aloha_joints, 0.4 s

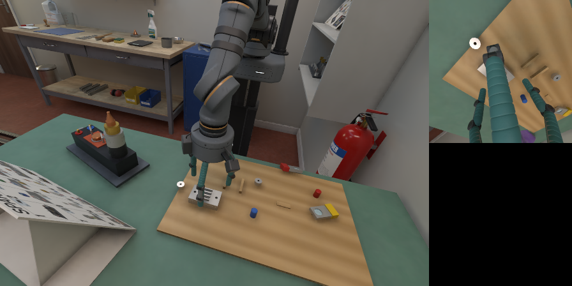R joints -28 33 60 83 -12 44 75, 624 36 57, -2 -1 -100, -100 1 2, 110. Torso joints 889. Base. Camera 1008 124 507, -78 -16 -60, -26 96 8
[-0.496, 0.579, 1.053, 1.449, -0.216, 0.766, 1.317, 0.86, 0.889, 0.000, 0.000, 0.000]

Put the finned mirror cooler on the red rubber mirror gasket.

[-0.464, 0.511, 1.162, 1.330, -0.298, 0.845, 1.370, 0.71, 0.889, 0.000, 0.000, 0.000]
